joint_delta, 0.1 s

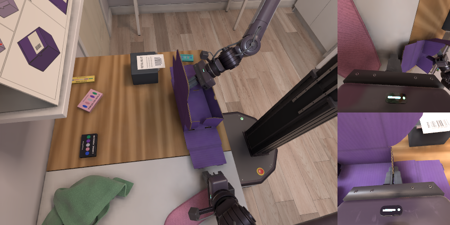R joints -4 27 -59 78 33 -17 42, 418 -128 28, 78 10 -62, 8 -99 -7, 2. L joints 17 28 -18 40 -70 -8 57, 405 233 17, 4 -65 -76, 5 -76 65, 0. Torso joints 931. Base. Camera 569 315 668, -9 -46 -88, -99 13 4

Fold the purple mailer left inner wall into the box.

R501500501498498503503498 L494501502512500497506504 B500500500
